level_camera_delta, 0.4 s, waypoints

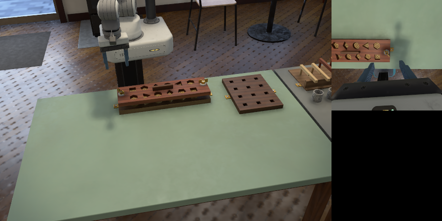R -223 651 1138, 0 100 0, -97 0 -26, 70. Base. Camera 1642, -3 62 79, 100 4 0

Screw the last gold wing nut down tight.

done
